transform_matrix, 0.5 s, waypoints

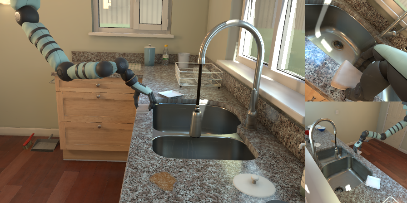R 624 -211 976, 0 1 -100, 99 11 0, 44, tips 15 15 125, 23 74 125, 5 75 126, -13 71 122, -33 69 110. Base. Camera 663 -1462 1394, 0 96 -30, 100 1 3
matrix: -0.109 0.994 0.002 0.624 0.994 0.109 0.006 -0.211 0.006 0.003 -1.000 0.976; gripper: 0.044; thumb: 0.015 0.015 0.125; index: 0.023 0.074 0.125; middle: 0.005 0.075 0.126; ring: -0.013 0.071 0.122; little: -0.033 0.069 0.110
base: 0.000 0.000 0.000

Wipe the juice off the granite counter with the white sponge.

matrix: -0.109 0.994 0.002 0.624 0.994 0.109 0.006 -0.210 0.006 0.003 -1.000 0.976; gripper: 0.030; thumb: 0.015 0.019 0.124; index: 0.023 0.072 0.125; middle: 0.005 0.074 0.125; ring: -0.013 0.069 0.121; little: -0.032 0.069 0.110
base: 0.001 -0.013 0.000
